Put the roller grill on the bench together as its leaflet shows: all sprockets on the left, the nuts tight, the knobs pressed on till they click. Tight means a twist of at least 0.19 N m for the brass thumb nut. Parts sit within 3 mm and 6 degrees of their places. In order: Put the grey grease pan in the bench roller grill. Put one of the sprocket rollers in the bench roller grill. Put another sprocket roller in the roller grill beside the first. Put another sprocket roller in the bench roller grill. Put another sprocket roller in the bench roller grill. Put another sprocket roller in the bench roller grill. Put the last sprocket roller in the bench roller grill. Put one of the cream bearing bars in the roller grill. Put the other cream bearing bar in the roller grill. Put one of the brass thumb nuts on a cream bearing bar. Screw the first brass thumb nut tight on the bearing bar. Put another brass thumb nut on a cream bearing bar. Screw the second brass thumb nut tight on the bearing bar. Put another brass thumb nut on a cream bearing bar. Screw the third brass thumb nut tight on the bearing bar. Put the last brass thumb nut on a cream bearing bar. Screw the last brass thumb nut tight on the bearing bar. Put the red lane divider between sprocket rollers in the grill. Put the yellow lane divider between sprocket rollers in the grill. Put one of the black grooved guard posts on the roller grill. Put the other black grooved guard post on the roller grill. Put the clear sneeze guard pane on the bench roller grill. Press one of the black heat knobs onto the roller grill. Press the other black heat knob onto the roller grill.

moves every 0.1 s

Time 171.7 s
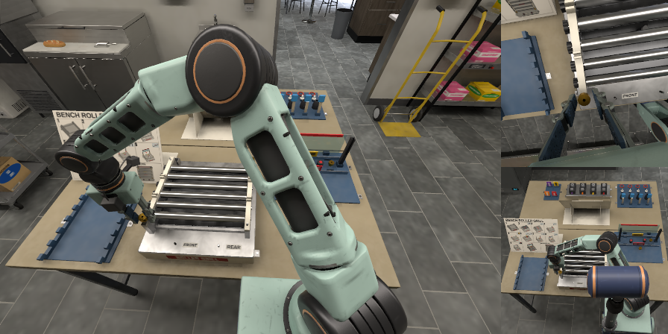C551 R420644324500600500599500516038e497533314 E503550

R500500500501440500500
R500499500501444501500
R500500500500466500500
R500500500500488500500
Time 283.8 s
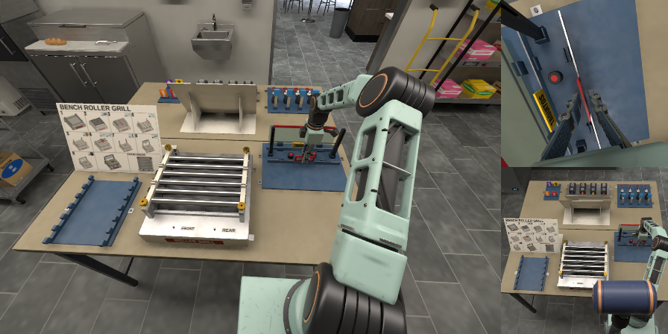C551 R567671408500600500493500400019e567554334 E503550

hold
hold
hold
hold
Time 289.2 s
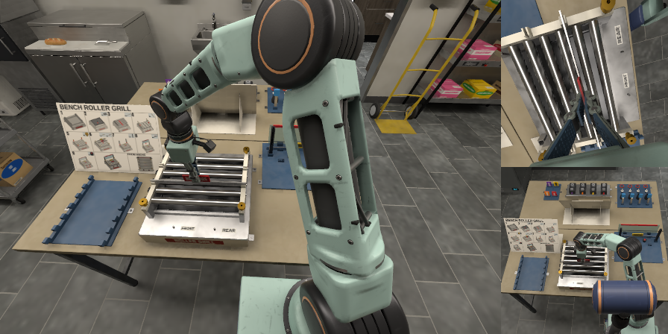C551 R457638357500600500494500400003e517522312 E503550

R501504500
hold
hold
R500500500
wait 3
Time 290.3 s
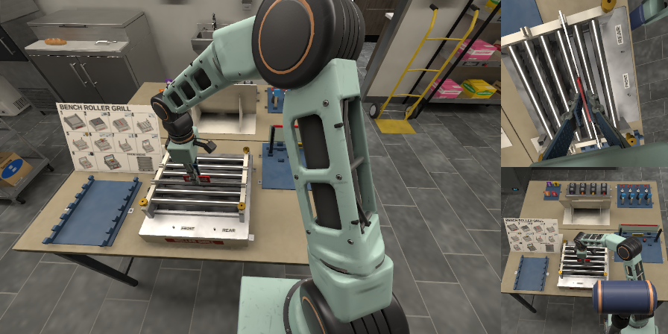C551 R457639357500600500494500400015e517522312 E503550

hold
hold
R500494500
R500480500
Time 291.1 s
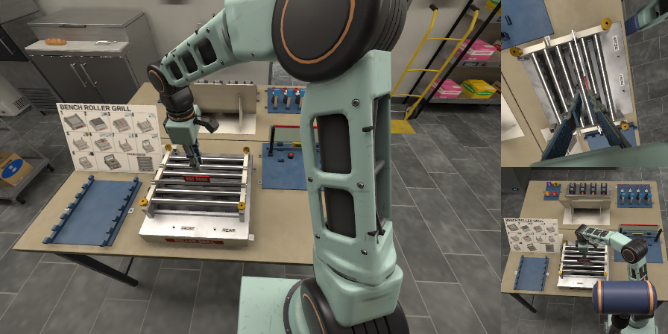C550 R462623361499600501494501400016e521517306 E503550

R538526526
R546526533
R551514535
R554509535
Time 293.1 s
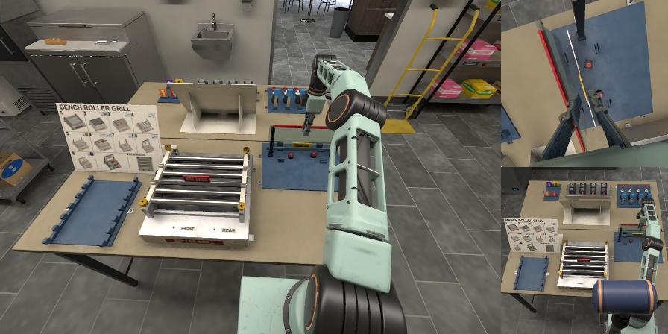C551 R568649429500600499493499400019e559568342 E503550

R503509503
R499506501
R499503501
hold
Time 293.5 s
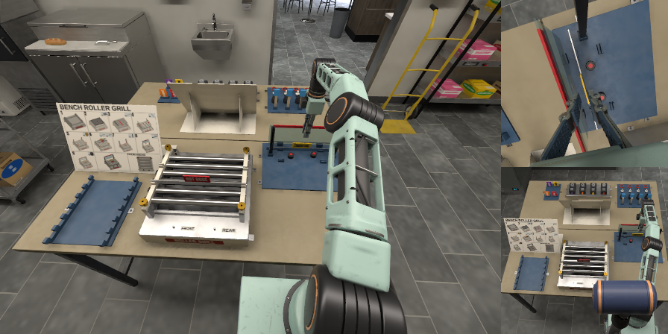C551 R568651430500600500494500400019e559570343 E503550

R499501500
hold
hold
hold
R499510500
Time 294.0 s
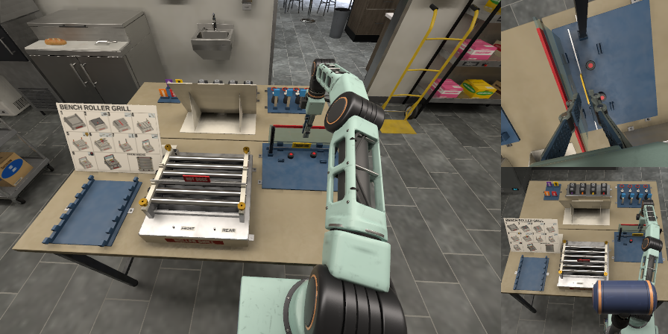C551 R568652430500600500494500400019e559570343 E503550

R498521499
R498529499
R499528500
R500528500
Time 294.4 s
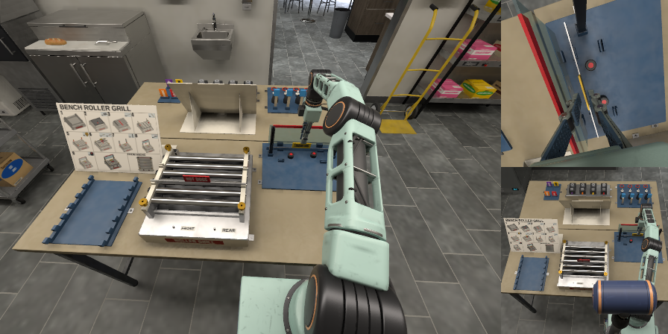C551 R567662430500600500494500400019e559574344 E503550

R500525500
R500515501
hold
hold
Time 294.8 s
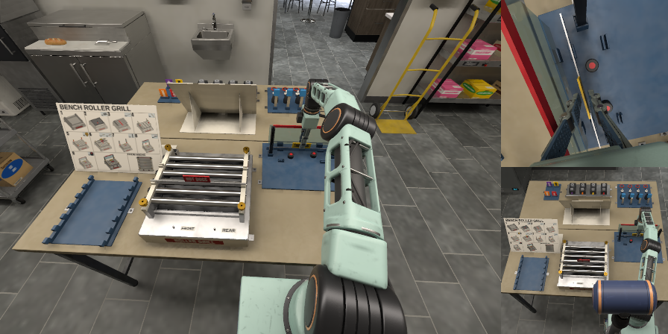C551 R567669430500600500494500400019e559578345 E503550

R500499500500500500481
hold
hold
hold
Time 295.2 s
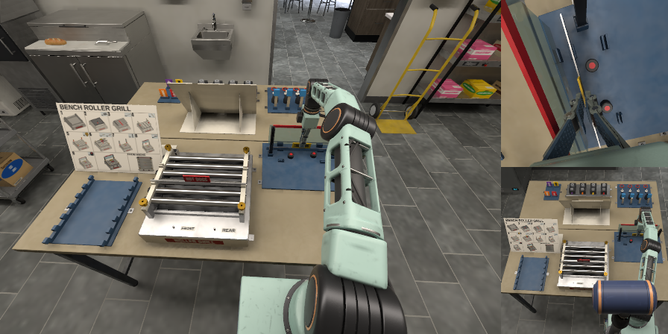C551 R567669430500600500494500400003e559578345 E503550

hold
hold
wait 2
R500484500
R499467499
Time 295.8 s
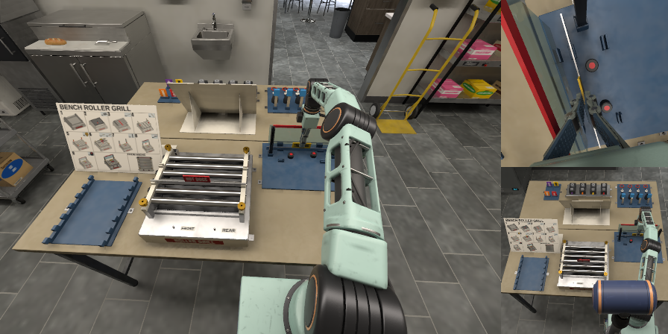C551 R567667429500600500494500400003e559577344 E503550

R496450497
R492443495
R489438494500500500500
R487439493
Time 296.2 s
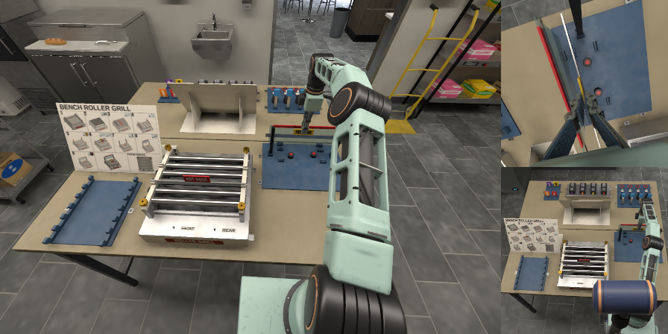C551 R564643428501600501493501400003e558562341 E503550

R487441493
R484445493
R474468487e495475488
R463492481e496469484
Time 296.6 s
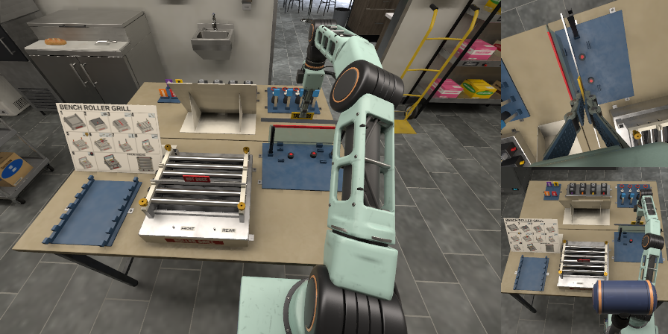C551 R558623425500600501493501400003e554550336 E503550

R453505476
R447504473
R445503471
R445501472
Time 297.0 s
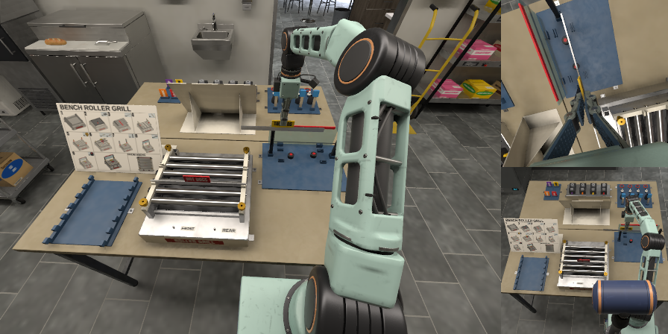C551 R537624415501600501493501400003e549536328 E503550

R445501472
R445501472499499500500
R444501471
R446501472
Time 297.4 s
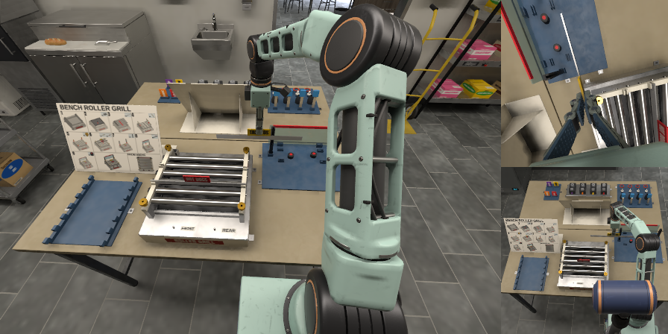C551 R509625402501600500494500400003e540530323 E503550

R446502472
R445502472
R444501471
R446501472
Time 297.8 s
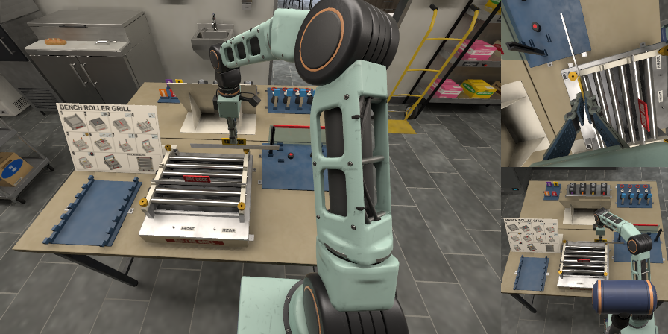C551 R489626392501600500494500400003e530527320 E503550

R445502472
R446502473
R456504477500500500500
R468506483
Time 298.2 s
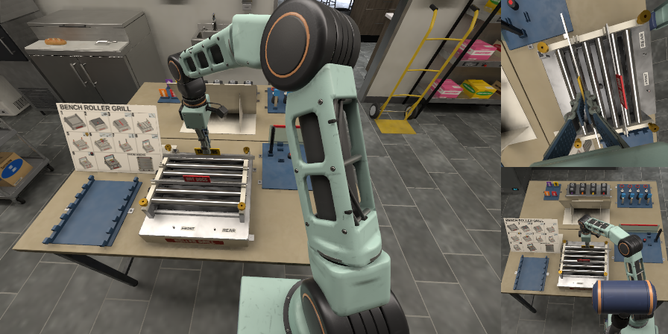C551 R463628379501600500494500400003e519527318 E503550

R483508491
R494508497
R500506500
R501504501
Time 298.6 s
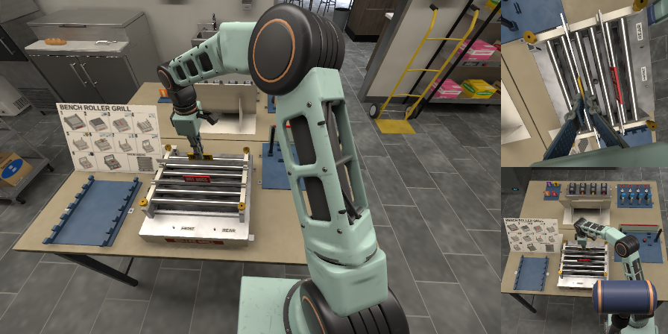C551 R458631377501600500494500400003e516529319 E503550

hold
R500500500
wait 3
R500500500
hold
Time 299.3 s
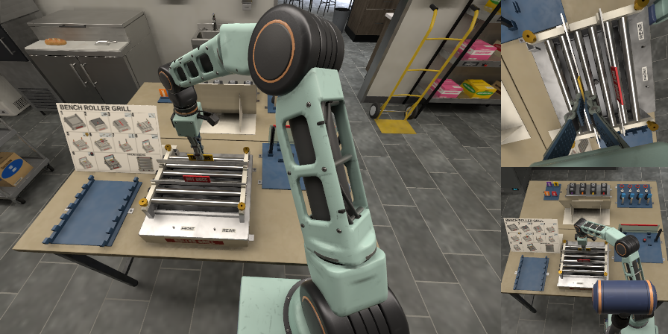C551 R458632377501600500494500400003e516529319 E503550

R499502500
R499504500
R500505500
R500504499
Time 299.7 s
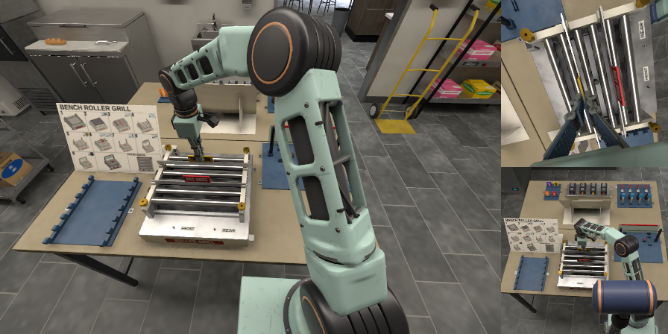C551 R458634377501600500494500400003e516530320 E503550

R500504499
R500504500
R500505500
R500505500
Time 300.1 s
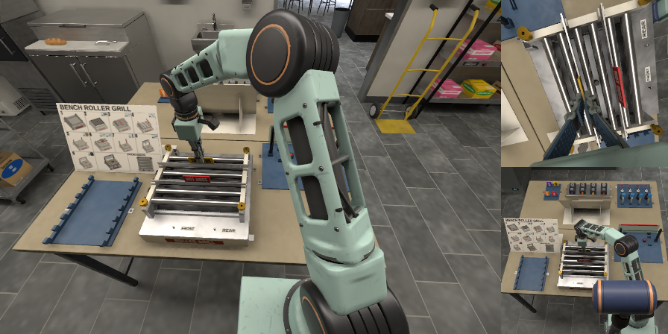C551 R458636377501600500494500400003e515530320 E503550

R500505500
R500504500500501500500
R500503500
R501502500
hold
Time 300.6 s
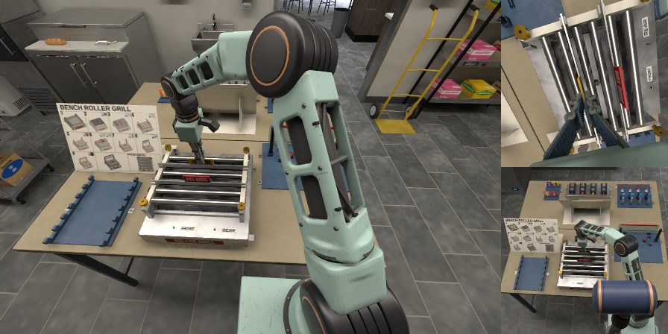C551 R458637377500600500493500400003e515531321 E503550

R500500500500500500500
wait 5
R500500500500500500510
R501500500500500499503
R501500500500500499510
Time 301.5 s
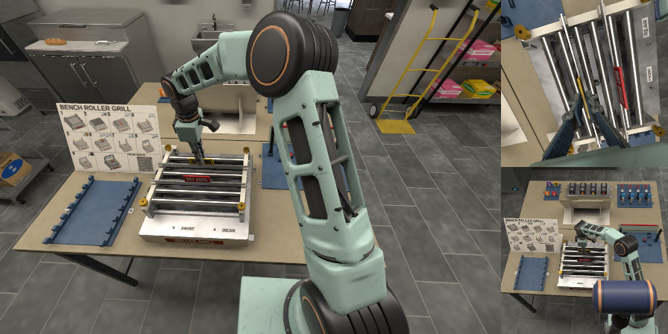C551 R458637377501600500494500400009e515531321 E503550

hold
hold
hold
hold
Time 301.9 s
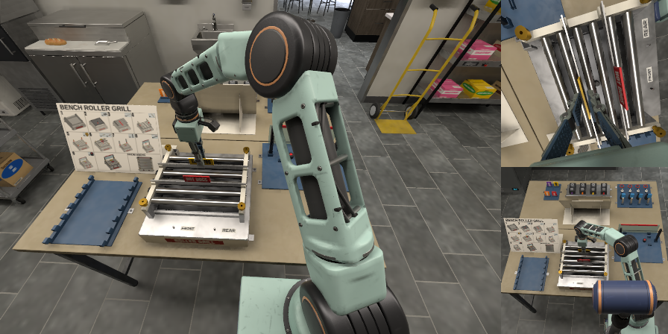C551 R458637377501600500494500400016e515531321 E503550

R500489500
R500473500500501500500
R507461504500505501500
R518458510500512503504
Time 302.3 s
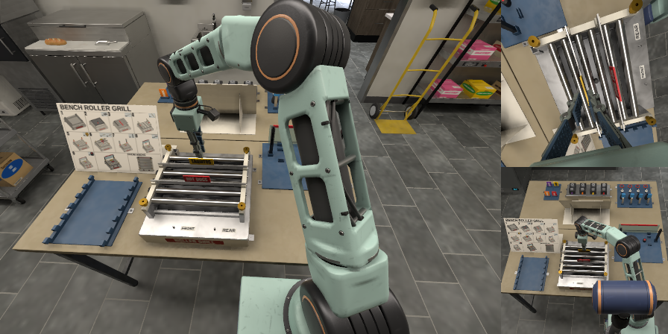C551 R461625378500600501488501401016e517527318 E503550

R533472520500521504500
R546491527501530505505
R553504531502534506500
R553506531503535506503
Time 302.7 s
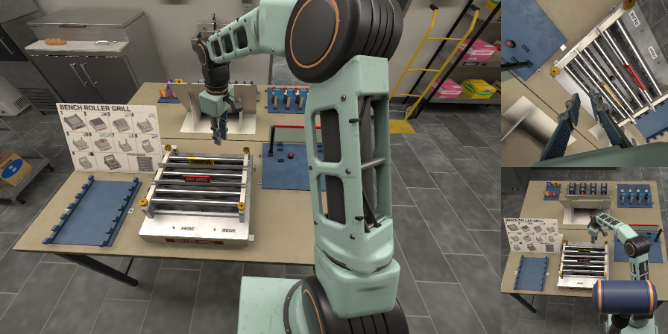C551 R480621389493600505447500415025e526522314 E503550

R554506532504535505500
R554506532505535505503
R553506532505535504500
R555505532506535503503
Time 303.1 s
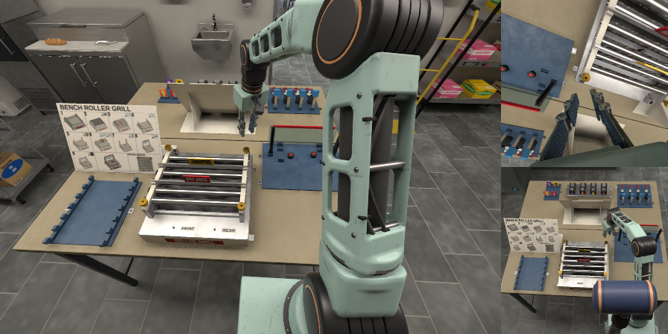C551 R504623403491598516411500454031e533521314 E503550

R554506532507535502500
R553506531507535501500
R546507527506530501500
R533510520505521500500
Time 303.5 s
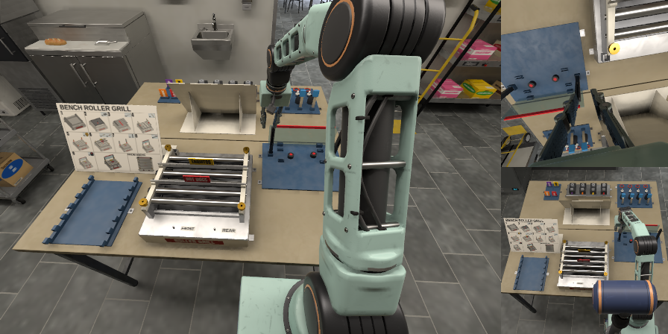C551 R525626415499596527400499500032e535522315 E503550

R520511512503513499500
R506510505502505499500
R501508500
R500506499
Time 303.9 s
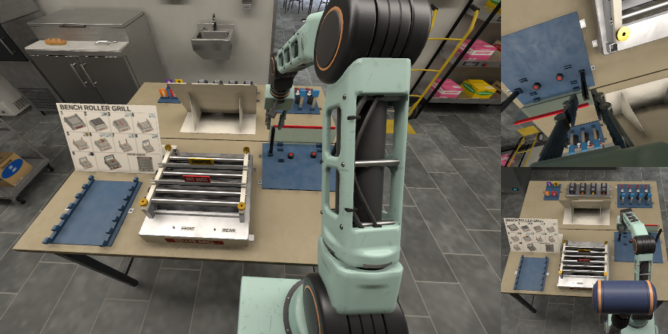C551 R529630417503596529400500508032e535524317 E503550

hold
R500501500
R500501500
hold
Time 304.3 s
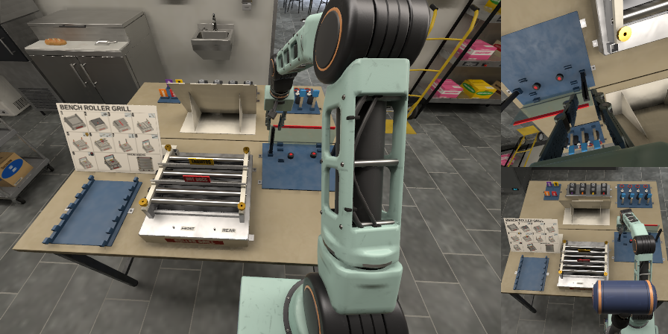C551 R529631417503596530400500507032e535524318 E503550

hold
hold
R500507503
R501516507
R501522510
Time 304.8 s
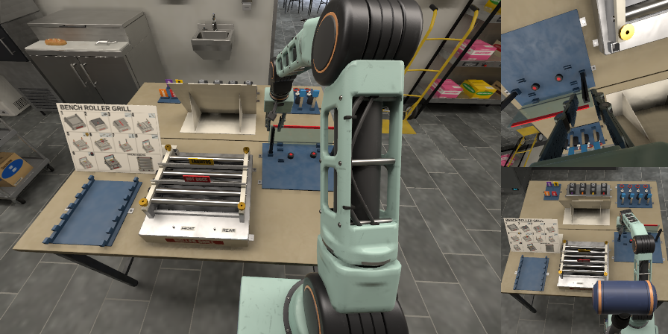C551 R529634418503596529400501507032e535526320 E503550

R501524510
R500522508
R500520506
R500520506
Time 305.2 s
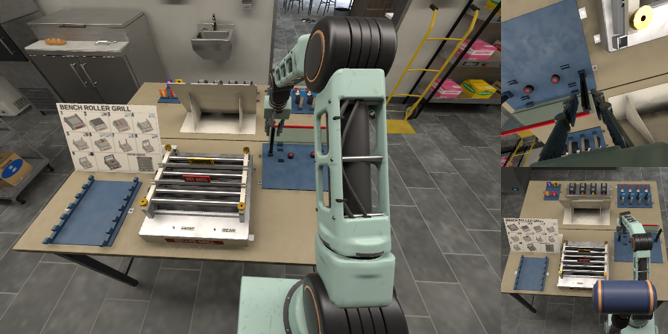C551 R529643421503596529400501507032e534532326 E503550

R500518506
R500511504
hold
hold
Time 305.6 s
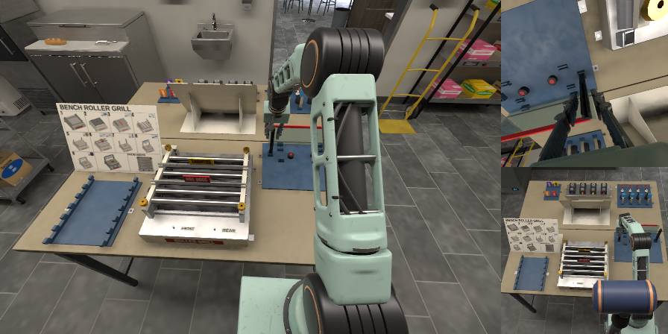C551 R530649423503596529400501507032e534535328 E503550

R500500499500500501476
R500500500
hold
hold
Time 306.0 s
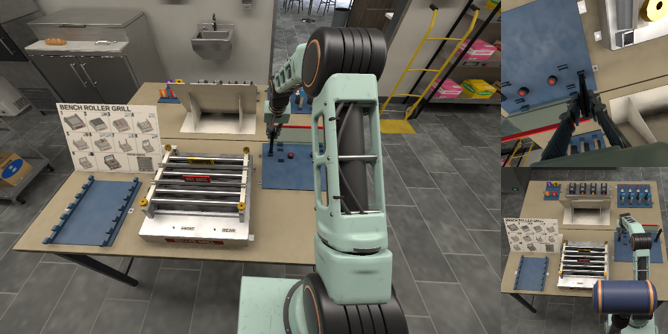C551 R529649423502596529400500507015e535535328 E503550

hold
hold
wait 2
R500484500
R500466500
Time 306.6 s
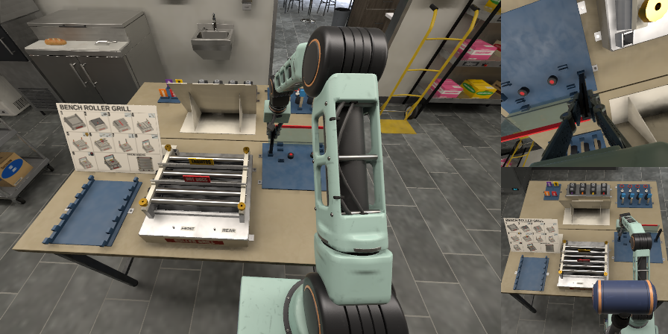C551 R530648423502596529400500507015e535534327 E503550

R500448500
R501441500
R501445500
R500455500
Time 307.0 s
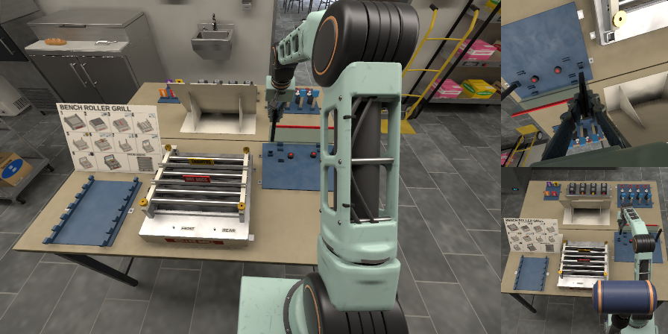C551 R530623423502596530400500507015e535526320 E503550

R500467501
R500477501500500499500
R500487501
R500492501
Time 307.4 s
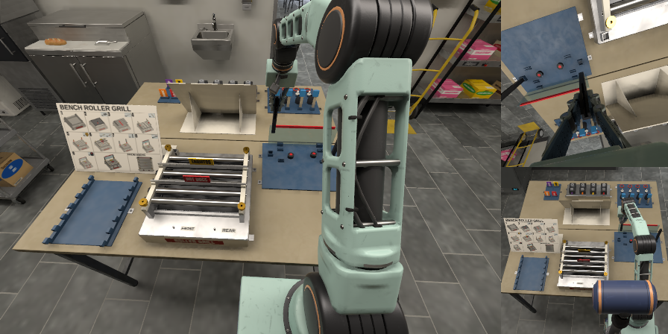C551 R529612423502596530400500507015e535524317 E503550

R500496500
hold
hold
hold
hold
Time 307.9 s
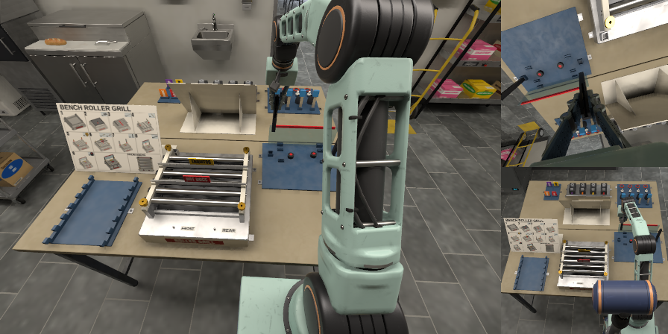C551 R529611423503595530400500507015e535524317 E503550

B504502500
B515506500
B528512501
R499502502499500500500 B534514501
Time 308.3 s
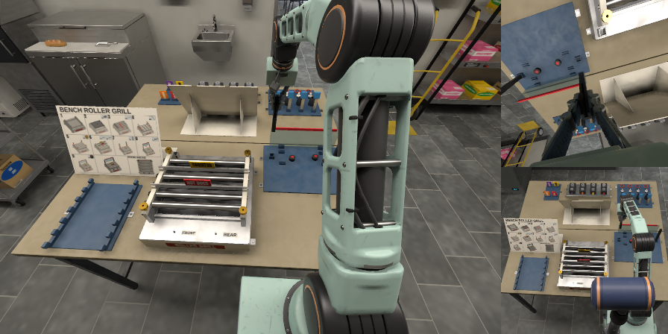C550 R529611424502595530400500507015e535524318 E503550

B529512501
B514506501
R502497498
R501497498
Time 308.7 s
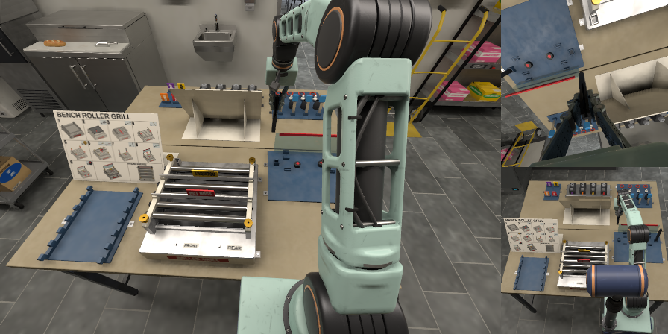C551 R529611423503596529400500507015e535524317 E503550

hold
hold
hold
hold
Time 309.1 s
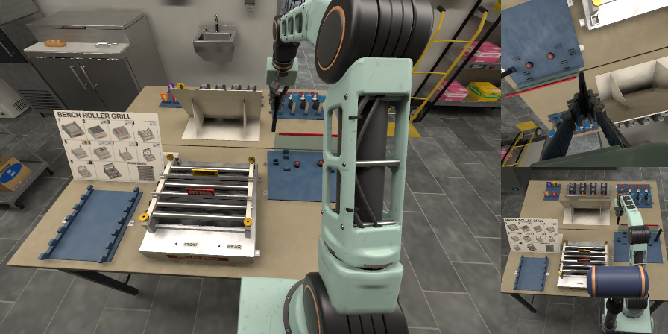C551 R529611423502596529400500507015e535524317 E503550

R499485500
R494472499500497500500
R475476493500489500500
R455491487500480500500
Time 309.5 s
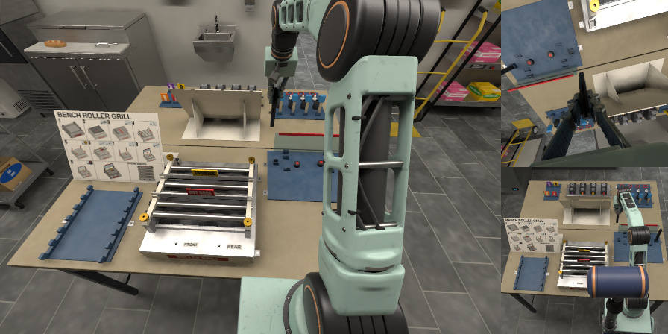C551 R525603422500596529400500500015e534522315 E503550

R444502485500476500500
R441506484500474500500
R442507484500474500500
R442508484500474501500
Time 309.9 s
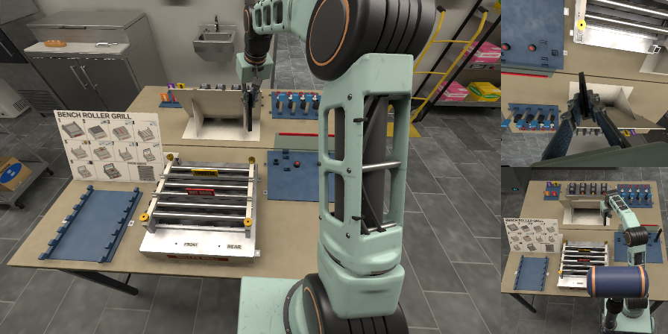C551 R500605416490596528407501463015e531521314 E503550

R442508484500475501500
R443508484500475500500
R443508484500475500500
R442507485500475501500
